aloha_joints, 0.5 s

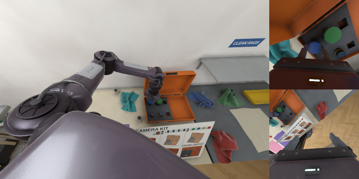R joints 3 146 16 107 -84 58 118, 379 -344 537, 0 0 -100, 0 -100 0, 110. L joints 76 27 -101 83 -71 -11 140, 484 112 82, 0 0 -100, -9 -100 0, 44. Torso joints 833. Base. Head 32 54. Camera 118 37 733, 49 30 -81, 52 -85 0
[1.319, 0.467, -1.761, 1.448, -1.234, -0.189, 2.450, 0.40, 0.049, 2.547, 0.281, 1.876, -1.463, 1.016, 2.061, 1.00, 0.833, 0.000, 0.000, 0.000, 0.550, 0.949]

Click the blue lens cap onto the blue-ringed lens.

[1.311, 0.462, -1.764, 1.437, -1.225, -0.192, 2.443, 0.29, 0.049, 2.547, 0.281, 1.875, -1.463, 1.016, 2.061, 1.00, 0.833, 0.000, 0.000, 0.000, 0.548, 0.948]
